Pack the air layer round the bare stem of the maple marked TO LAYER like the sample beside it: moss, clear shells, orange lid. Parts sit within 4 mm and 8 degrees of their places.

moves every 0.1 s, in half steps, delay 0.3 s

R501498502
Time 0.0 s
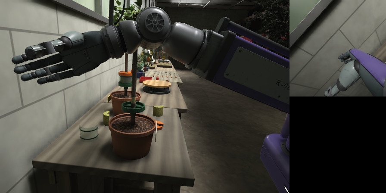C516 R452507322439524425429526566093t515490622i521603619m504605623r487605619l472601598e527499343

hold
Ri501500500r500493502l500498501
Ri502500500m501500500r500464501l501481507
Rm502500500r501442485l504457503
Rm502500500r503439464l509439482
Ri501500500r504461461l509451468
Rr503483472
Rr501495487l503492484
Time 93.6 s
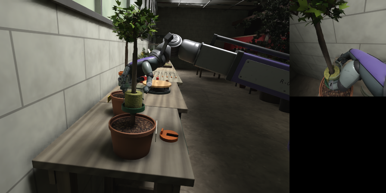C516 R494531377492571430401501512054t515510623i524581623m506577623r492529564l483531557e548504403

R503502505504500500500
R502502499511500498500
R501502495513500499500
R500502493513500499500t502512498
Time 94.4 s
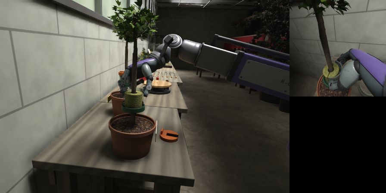C516 R494534377493576435401501512053t515510623i524581623m506577623r492529564l483531557e548504401

hold
hold
Rt500506499i499495500m500497499r500500499
R501498502t499500500i500501500m499500500r500500499
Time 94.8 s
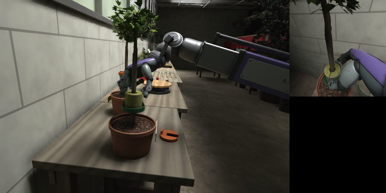C516 R494534376493579439401501512055t516510623i524582623m506577623r492529564l483531557e548503398

Rt500499500m500501500r499500500
Rt500499500r499500500
R502498503t500499500i500501500m500501500r500500499
R503498505t500499500m500501500r500500499
R504494519t500495499i500505500m500505500r500500501l500500501
R505490536t500494499i500508499m500512500r500500505l500500502
R508484553499500503500t499492499i500511498m500514500r500499506l500500509
R508484562501498506500t499492500i500511498m500514500r499502508l500500506
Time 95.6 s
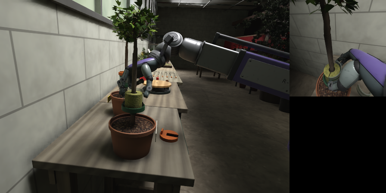C516 R493534377493579439401501512058t516508623i524583623m506579623r492529565l483531557e548502399

R509492559507494517500t499492500i500510498m501511500r499501505l500500507
R508504551511490526500t500495500i500505499r500501503l500501506
R510512538514486531500t500498500r500501503
R509516532515486533500r500501503l500502504
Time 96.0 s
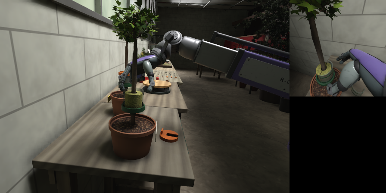C516 R494532386492579439401499512079t515499622i524594622m506593623r492529571l483531563e549501407

R508518526517486534500l500501502
R509520523517486534500r500501501l500501502
R509518520519486533500
R509520520521486532500
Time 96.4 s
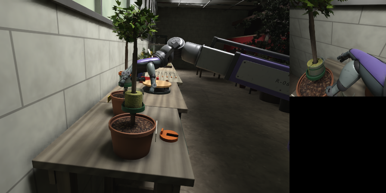C516 R496534395481581445402478502089t515495622i524600620m507600623r492531577l482531568e554506413

R509520516524486530500l500500501
R509522516525486527500
R509522516525486527500
R509522516527486526500
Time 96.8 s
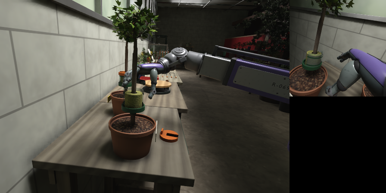C516 R496538399467582454410457488089t515495622i524599620m507600623r492532578l482532570e558514417

R509522516528486525500
R508522514529486522500
R508524514531486521500
R508524514533486520500
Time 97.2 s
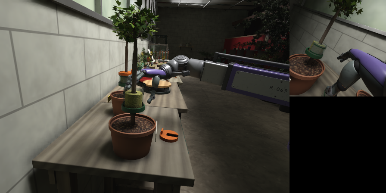C516 R498543403455582465422445471089t515495622i524599620m507600623r492532578l482532570e561520419

R508524514532488519500
R508524514532488519500
R509524511533486518500
R509524511533486518500
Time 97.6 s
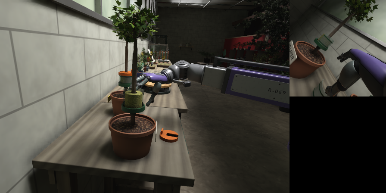C516 R499548406445580478435442451089t515495622i524599620m507600623r492532578l482532570e563524420

R509524511533488518500
R509524511534488519500
R507524508533486518500
R507524505533486518500
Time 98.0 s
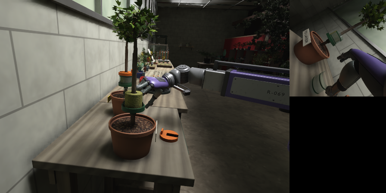C516 R500553409436576490447448433089t515495622i524599620m507600623r492532578l482532570e565528421

R505524501533488518500
R506524499533488518500
R506524494533486518500
R507522489532486519500
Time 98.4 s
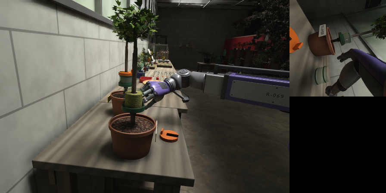C516 R501558411427568501461459418089t515495622i524599620m507600623r492532578l482532570e567532421

R505518485531486517500
R504516484527488515500
R504512486520492511500
R503508489514494508500
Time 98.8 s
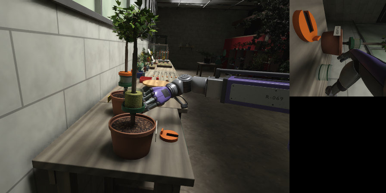C516 R501562410418557509473476407089t515495622i524599620m507600623r492532578l482532570e568536419

hold
hold
R500498500
hold
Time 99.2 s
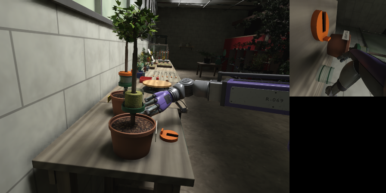C516 R502565408413548511481488403089t515495622i524599620m507600623r492532578l482532570e570539416

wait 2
R488508507t500501500i500498501m500499500
R475516512t500504500i500495501m500496500
R464520514500498500500
R464518509t500504500m500496500
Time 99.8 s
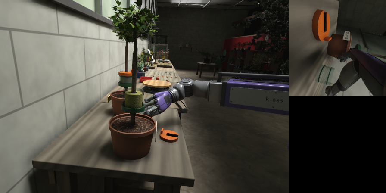C516 R501565407413548511481489402089t515495622i524599620m507600623r492532578l482532570e569539416

R468516505t500504500i500498501m500496500
R475514501t500504500i500495501m500496500
R485508497t500504500i500492501m500496500
R491504496t500504500i500490501m500496500
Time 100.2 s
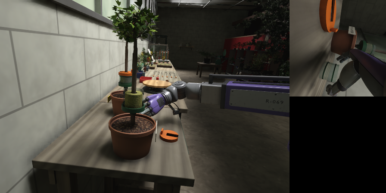C516 R494569410413548511482489402081t515499622i524594621m507595623r492532578l482532570e563542419

Rt500504500i500492501m500495500
R499498498t500504500i500493500m500495500
Rt500503500m500495500
Rt500503500m500495500
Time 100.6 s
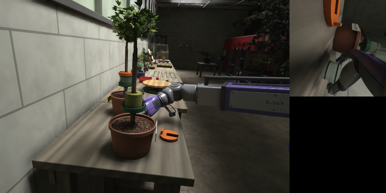C516 R491571409413548511482489402069t515504622i524585623m507590623r492532578l482532570e559544419

Rt500504500i500496500m500495500
Rt500505500i500494500m500495500
Rt500502500i500499500m500499500
Rt500506499i499497500m500498499r500499499l501500500
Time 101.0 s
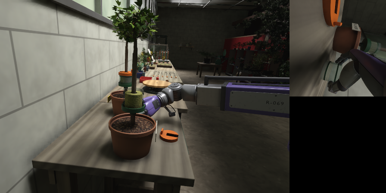C516 R491571409413548511482489402060t515507622i524580623m507584623r492532578l482532570e559544418

Rt500511499i499495500m500495499r500499496l501499497
Rt500513499i499493500m500493499l502499496
Ri499492500r500499496
R502498499t501513498i499491499m499491498r500499496l502500496
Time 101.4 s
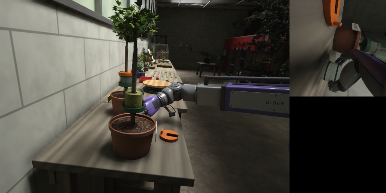C516 R491571409413548511482489402057t515509622i524580623m507584623r492531578l482532570e559544419

R502490499m499492499r500499496l501499496
R502482499r500499496l501499496
R501478502t500513498r500499496l501499496
R501478502m500492499r500499496
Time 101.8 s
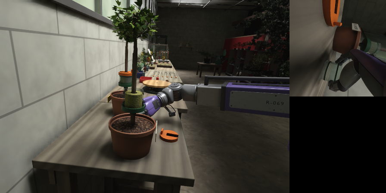C516 R491571409413548511482489402056t515510623i524579623m506583623r492530573l483531565e559544418

R503484501r500499496l500500498
R502492499r500499496l500501498
hold
Rr500500496l500501499
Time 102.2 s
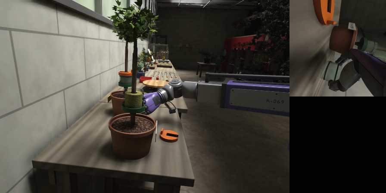C516 R491567409413548511482489402056t516510623i524579623m506583623r492529569l484530560e559541418

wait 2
R504496502501506497500
R506492506502512492500
R509488508505520488500
R512484509504526484500t499513498r499501498l501500500
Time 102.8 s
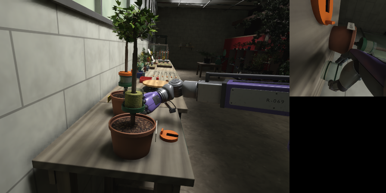C516 R491566409413548511482489402056t516510623i524579623m506583623r492528565l483531557e559540418

R516482507504530484500
R516480507505534481500
R516482504505536481500
R516480504505536481500
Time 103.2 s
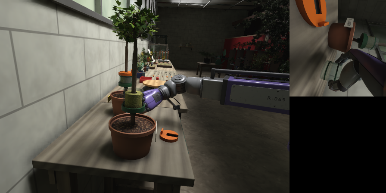C516 R493564411421556525467494406056t515510623i524579623m506583623r492529565l483531557e561535414

R518480499506534483500
R519480496506536483500
R518478492506536483500
R519476489506536483500
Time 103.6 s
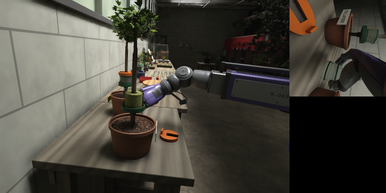C516 R496561413437564544445503417056t515510623i524579623m506583623r492529564l483531557e563527405

R521476488506538483500
R523476484505538485500
R526474481505538485500
R529472474508538486500
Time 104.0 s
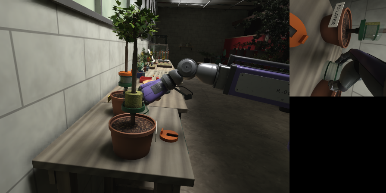C516 R500557411458568560427514433056t515510623i524579623m506583623r492529564l483531557e563520395

R531470470508538486500
R536468466509538488500
R541464460509538488500
R545462451510538490500
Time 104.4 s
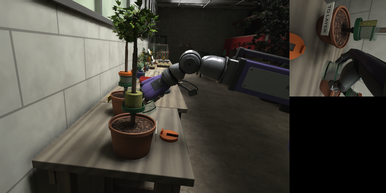C516 R506552407482568571414525455056t515510623i524579623m506583623r492529564l483531557e562514383

R549460437511538491500
R549458425513538495500
R545458414513532499500
R536458406514526504500
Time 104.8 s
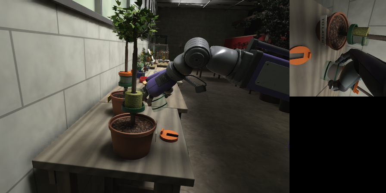C516 R516545398507564577408533481056t515510623i524579623m506583623r492529564l483531557e561508368

R517462398513518511500
R495464395513512518500
R468468401514508524500
R444472410513504527500
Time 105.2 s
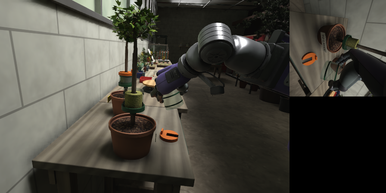C516 R524536380522557579405532503056t515510623i524579623m506583623r492529564l483531557e562503349

R421480430513500530500
R407484452513500530500
R405492479511500526500
R410498501511500524500
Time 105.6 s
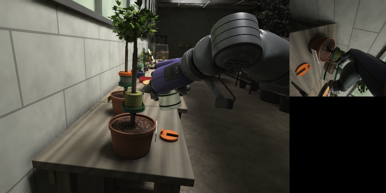C516 R516530361517552584402515510056t515510623i524579623m506583623r492529564l483531557e559502328

R431500517508498518500
R454502520507498512500
R477502516
R493500508
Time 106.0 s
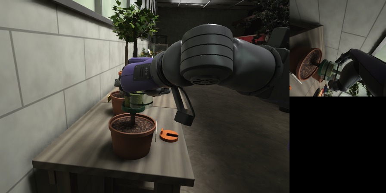C516 R497528357509547588401496512056t515510623i524579623m506583623r492529564l483531557e545506320

hold
hold
hold
R503502510501500502500
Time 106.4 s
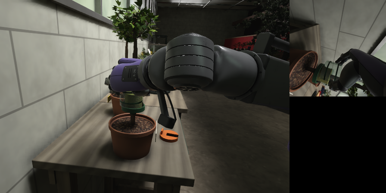C516 R492528359506546589401492511056t515510623i524579623m506583623r492529564l483531557e540509322

R504504519502500503500
R504506528505500501500
R506506534509502499500
R504508535511502498500
R505508532509500499500
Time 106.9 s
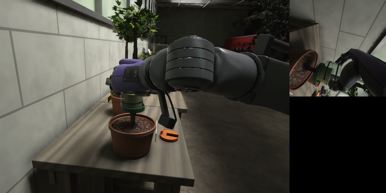C516 R492529361506545589401491511056t515510623i524579623m506583623r492529564l483531557e541510323

R503510521
R503510512503500501500
R501510506
R501508502
